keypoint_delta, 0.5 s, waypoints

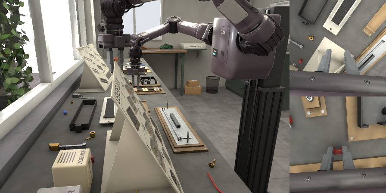R -60 352 1372, 0 100 0, 100 0 8, 17. L -109 139 820, 0 100 0, 80 0 60, 27. Base. Camera 1191, 0 30 96, 100 1 0

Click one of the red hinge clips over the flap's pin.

R500475495509500501491500499 L512488504495500506505500494 B500500500
